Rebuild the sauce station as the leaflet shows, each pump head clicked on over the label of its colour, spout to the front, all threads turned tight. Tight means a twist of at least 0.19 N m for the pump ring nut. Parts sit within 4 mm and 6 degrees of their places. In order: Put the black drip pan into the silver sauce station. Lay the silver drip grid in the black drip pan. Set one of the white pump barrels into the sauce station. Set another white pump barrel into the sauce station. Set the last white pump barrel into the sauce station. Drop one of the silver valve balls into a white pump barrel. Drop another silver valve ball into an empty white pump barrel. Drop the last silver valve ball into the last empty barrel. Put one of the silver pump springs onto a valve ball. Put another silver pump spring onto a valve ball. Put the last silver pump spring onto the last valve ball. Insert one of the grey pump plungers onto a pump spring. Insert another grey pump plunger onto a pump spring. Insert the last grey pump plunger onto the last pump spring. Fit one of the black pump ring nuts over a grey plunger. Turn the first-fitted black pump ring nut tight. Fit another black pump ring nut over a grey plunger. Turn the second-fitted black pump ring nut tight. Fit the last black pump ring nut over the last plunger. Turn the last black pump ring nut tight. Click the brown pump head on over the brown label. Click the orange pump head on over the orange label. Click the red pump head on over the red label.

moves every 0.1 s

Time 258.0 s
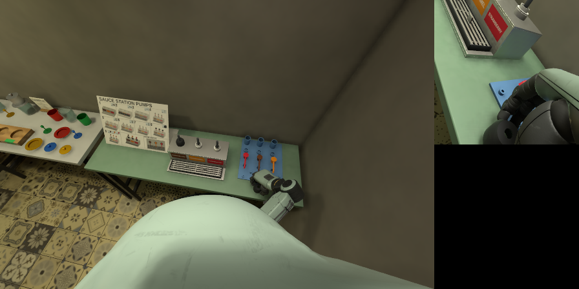C556 R554722333501600500455500589040t519526649i531585650m509585650r486550569e507664251 E492556

R495466503500498500500
R486467510501493499500
R477468516502488499500
R470468520502485498500
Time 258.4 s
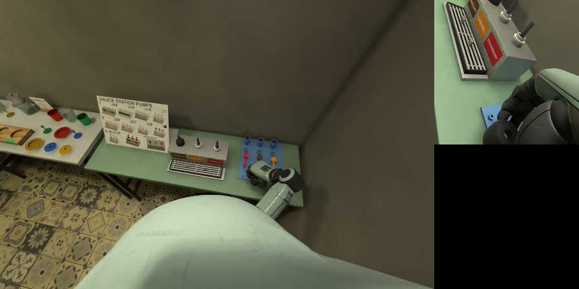C556 R547707338503600503444499583040t519526649i531585650m509585650r486551568e508664253 E492556

R467468522502484498500
R466467523503484499500
R466467523503483499500
R465468523503483499500
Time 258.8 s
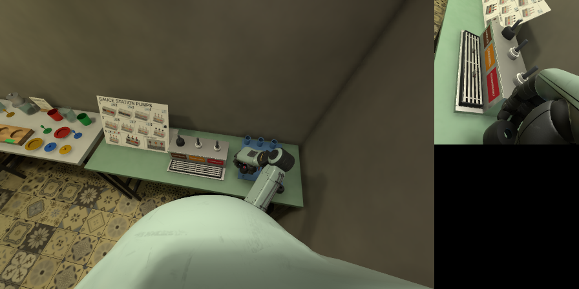C556 R532693348505600508425499566040t519526649i531585650m509585650r486551568e509663259 E492556

R464470525503483499500
R463474526503482498500
R462479526502482499500t501512498r500501500
R464484525500482500500i499494499
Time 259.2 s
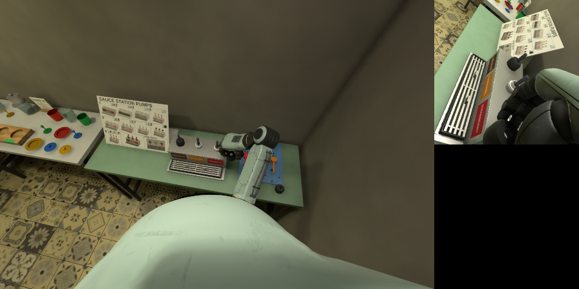C556 R515682359506599512410500543040t519526649i531585650m509585650r486552567e511661270 E492556

R466489525498482501500
R465494525497482501500
R465497526496482501500
R464499526496482501500
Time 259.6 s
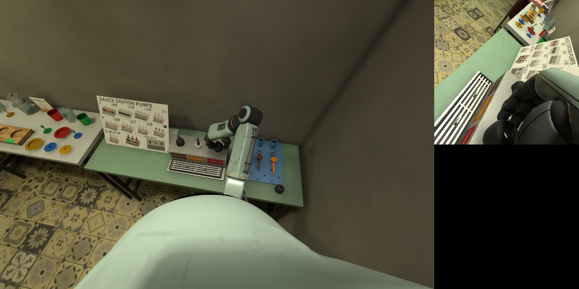C556 R502680369503600508402501520040t519526649i531585650m509585650r486552568e510655286 E492556

R463500526497482501500
R463501526497483501500
R465500525497483501500
R466500524498483501500
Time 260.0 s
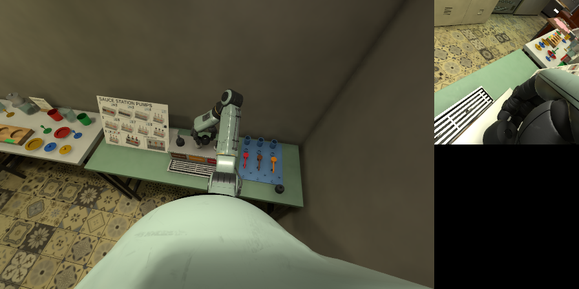C556 R486680380501600503400501493040t519526649i531585650m509585650r486552568e506645303 E492556

R470500521498485500500
R478500515498490500500
R487500509500494500500
R495500504
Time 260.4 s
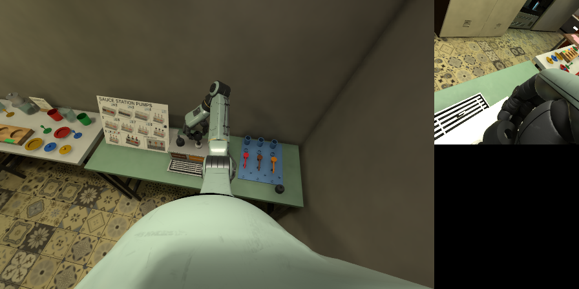C556 R475681387501600500403501475040t519526649i531585650m509585650r486552568e501636314 E492556

hold
R501499500500500501500
hold
R500500500
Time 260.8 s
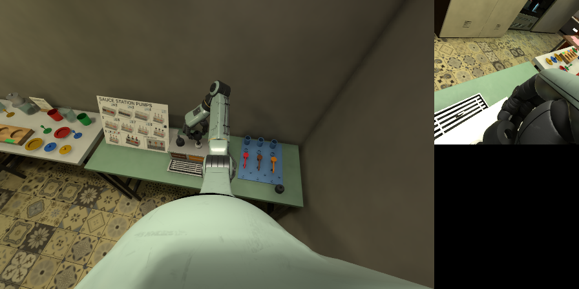C556 R475681387500600500403500475040t519526649i531585650m509585650r486552568e501636315 E492556

R500503500
R499511499
R498518499
R499521500
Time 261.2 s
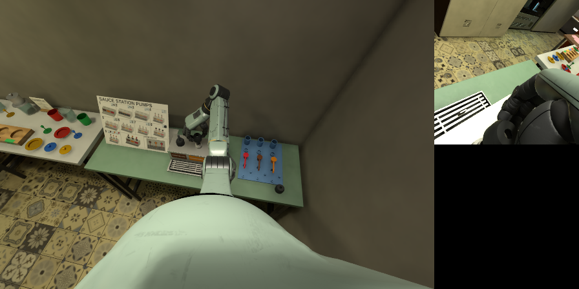C556 R475686387500600500403500475040t519526649i531585650m509585650r486552568e501637314 E492556

R500519500
R500516500
R500513500500496500500
R500511500500488500500
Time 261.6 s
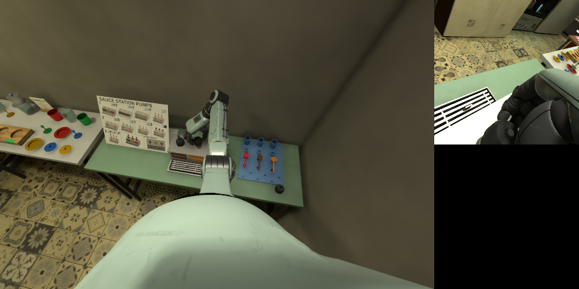C556 R475693387500600500405500470040t519526649i531585650m509585650r486552568e500636315 E492556

R500510500501482500500
R499511500500479500500
R500510500500482500500
R500509500500489500500
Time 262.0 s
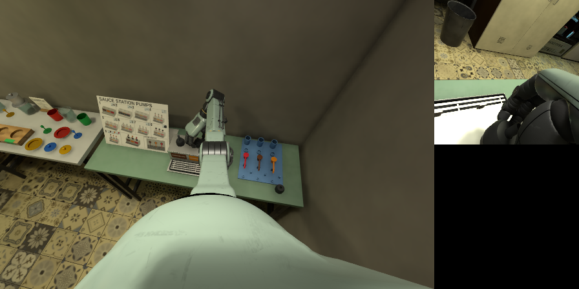C556 R475698387500600500415500447040t519526649i531585650m509585650r486552568e498627323 E492556

R500508499t502512498m499495499
R500503500501499499500
hold
R499502500500500500500
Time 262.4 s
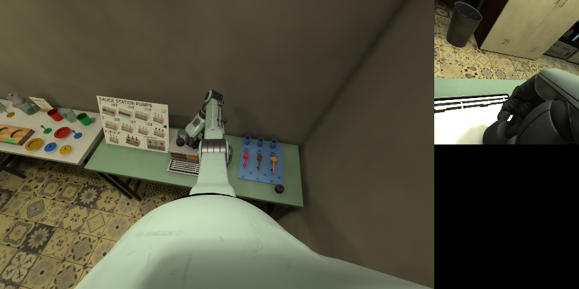C556 R475699387500600501418501443040t520526649i531585650m508585650r486552568e498626324 E492556

hold
R500501500
R500501500500505500500
R500502500500517500500t501510498i499495499m500496499
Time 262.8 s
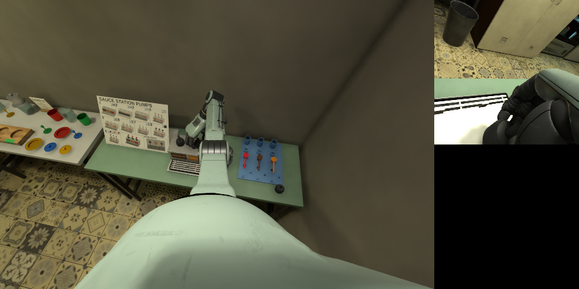C556 R475699387500600500416500445040t520526649i531585650m508585650r486552568e498626324 E492556

R500502500500527500500
R500501500500530500500t500509498
R500502500500533500500t500510498
R500502500500537500500t501511498
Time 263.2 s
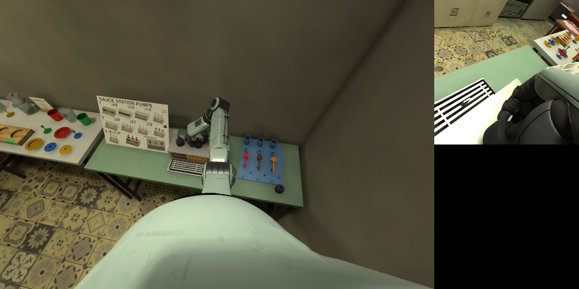C556 R475700387500600500400500493040t520525649i531584650m508585650r486552568e501640311 E492556

R500501500500539501500t501512498i499495499
R500502500500539501500t501513498i499494499m500495499
R500502500500540500500
R499501499501540500500
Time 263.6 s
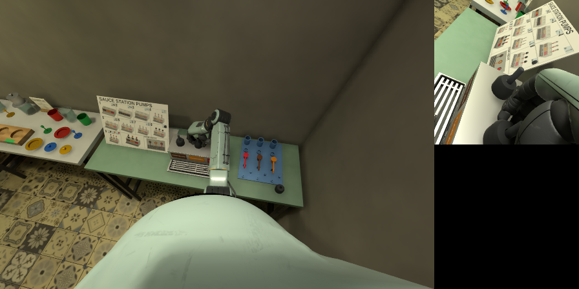C556 R475700387500600499414500551040t520526649i531584650m508585650r486552568e501652294 E492556

R499501499501537500500t501512498
R500501500501535500500
R499502500500534500500
R499501500500533500500t502511498i499496499m500496499
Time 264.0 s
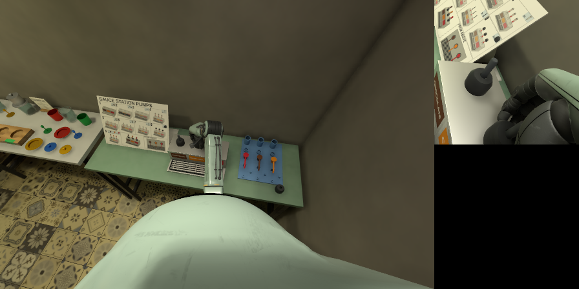C556 R475700387499600499446500584040t519526649i531584650m508585650r486552568e498658280 E492556

R499501500501532500500t502510498
R499501500501531499500
R499501500500531499500t502511498i500496499
R499501500500531500500t502513498i500495499m500495498
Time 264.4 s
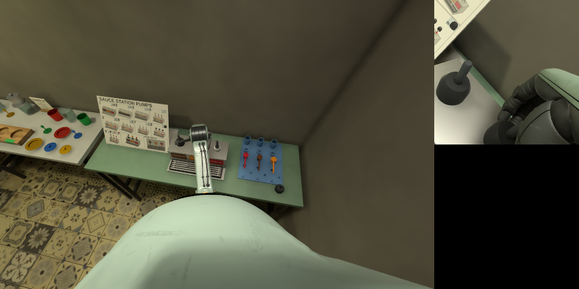C556 R475700387500600500496500600040t519526648i531584650m508585650r486552568e494660274 E492556

R499501499500531500500t502514498
R499501500500531500500m500494498
R499501500500533500500t503513498i499494499
R499501500500534499500
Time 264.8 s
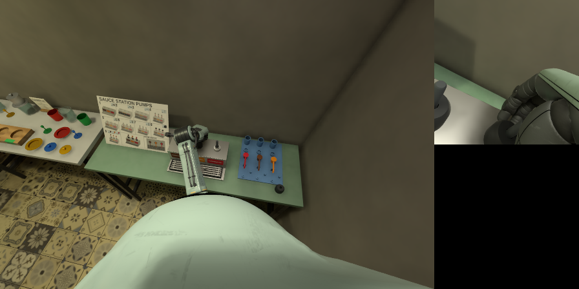C556 R475700387499600501543500590040t519526649i531585650m508586650r486552568e490660276 E492556

R499501500500534499500
R499501500500536500500t503512498
R499501500499539500500
R499501501499540500500
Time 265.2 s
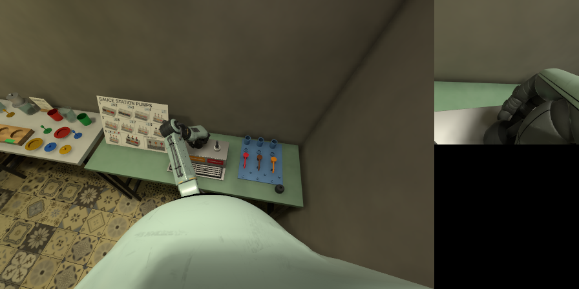C556 R475700387499600501580500560040t519526649i531585650m508586650r486552568e483655285 E492556

R498501501500540500500
R499501501500540500500
R499501501499539500500
R499501501499536500500
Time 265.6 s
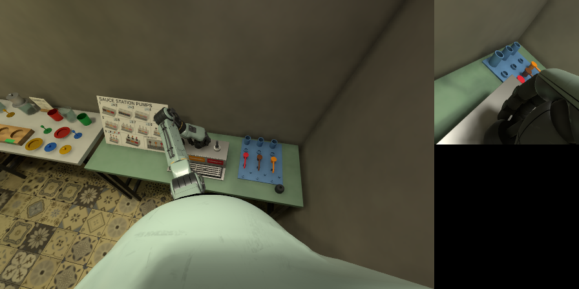C556 R475700387500600501600500497040t519527649i531585650m508586650r486552568e476644301 E492556

R499501501499534500500
R499501501499532500500t502508499i499496499m500496499
R499502501499527500500t501502500i500499500m500499500
R499503500500519500500t500499500i500501500m500501500
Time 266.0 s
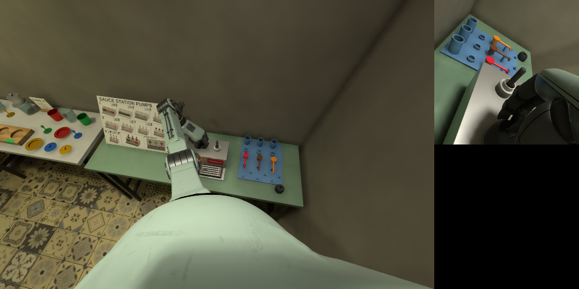C556 R475700387501600501590499455041t519526649i531586650m508587650r486552568e472630316 E492556

R499503500500502501500
R499502500499486501500t500499500
R499501500500476500500t500498500i500501500m500501500
R499500500500470500500t500496500i500503500m500503500
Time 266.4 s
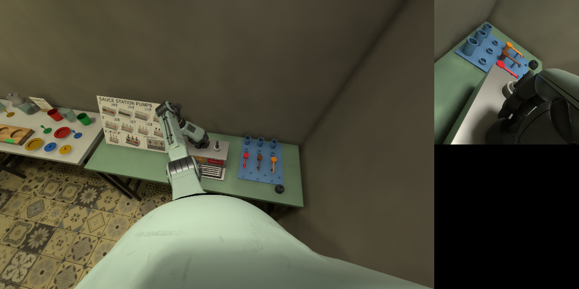C556 R474701387500600500597500478044t519525649i531588650m508589650r486552568e473635311 E492556

R499500500500468500500t500496500i500504500m500504500
R500501500501466500500m500504500
R501501499501462500500i500501500m500501500r500500501
R501500499501460500500r500498505
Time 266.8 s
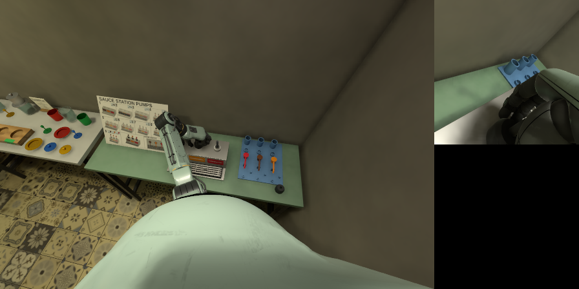C556 R474701387500600500597500525051t519522649i531591650m508593650r486552568e478648295 E492556

R500500499501460500500m500499500r500499506
R500500499501461500500r500499506
R501500499501462500500r500499506
R501500500501464501500r500498505
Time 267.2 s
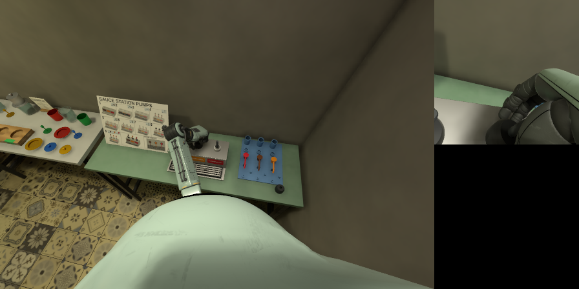C556 R474701387501600500560500580051t519521649i531591650m508592650r486550576e485657281 E492556

R501500500500467501500r500498504
R500500500500468501500
R500501500501469501500
R501501500501470501500r500500501
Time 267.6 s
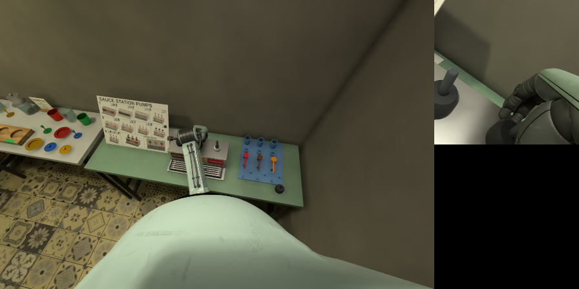C556 R475701387500600500516500599051t519521649i531591650m508592650r486548579e491660274 E492556

R501500500500470501500
R501499500500470501500
R501500500500470501500
R500500500500470501500
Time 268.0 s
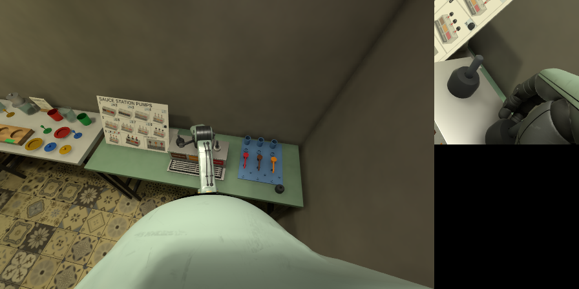C556 R475701387501600500470500595051t519521649i531591650m508592650r486548580e495660275 E492556

R500500500500469501500
R501500500500469501500
R501500501499468501500
R501500501499466501500
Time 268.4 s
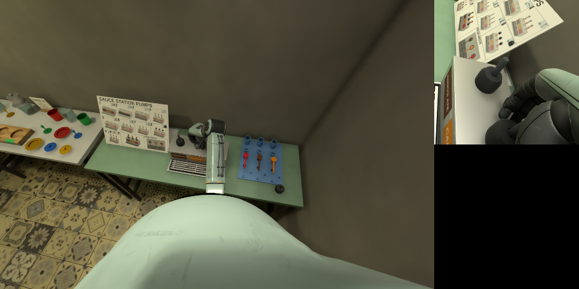C556 R475701387500600500433500574051t519521649i531591650m508592650r486548580e498657283 E492556

R500499501499465501500
R500499501499464500500
R500500500499461500500
R501500500499459501500
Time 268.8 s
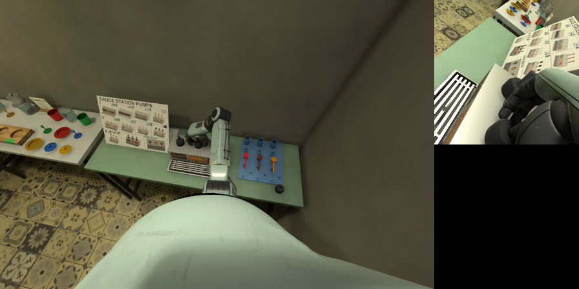C556 R475702387500600501402500519051t519521649i531591650m508592650r486548580e501649298 E492556

R501499501499462501500
R500498501499466500500
R499499500499469499500
R500499500499470499500t500501500i500498500m500498500
